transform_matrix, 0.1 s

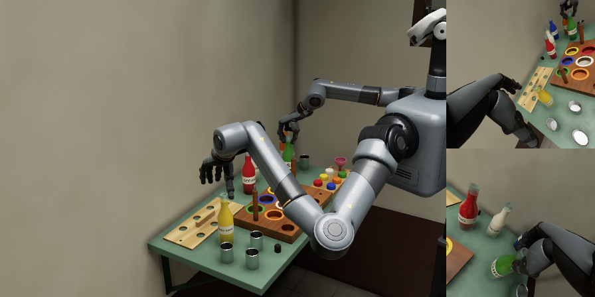R 673 -60 168, 0 0 -100, 96 29 0, 20, tips 17 29 124, 25 65 125, 6 65 125, -13 40 67. L 414 482 267, 0 1 -100, -97 23 1, 96, tips 17 13 122, 29 -106 123, 6 -107 125, -18 -107 121. Base. Camera -596 1237 960, 73 -55 -41, -62 -78 -5
right matrix: -0.288 0.958 0.005 0.673 0.958 0.288 0.001 -0.060 0.000 0.005 -1.000 0.168; gripper: 0.020; thumb: 0.017 0.029 0.124; index: 0.025 0.065 0.125; middle: 0.006 0.065 0.125; ring: -0.013 0.040 0.067
left matrix: -0.233 -0.973 -0.004 0.414 -0.973 0.233 0.006 0.482 -0.005 0.006 -1.000 0.267; gripper: 0.096; thumb: 0.017 0.013 0.122; index: 0.029 -0.106 0.123; middle: 0.006 -0.107 0.125; ring: -0.018 -0.107 0.121
base: 0.000 0.000 0.000

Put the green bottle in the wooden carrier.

right gripper: 0.001; thumb: 0.019 0.051 0.116; index: 0.024 0.055 0.121; middle: 0.006 0.057 0.120; ring: -0.013 0.040 0.064
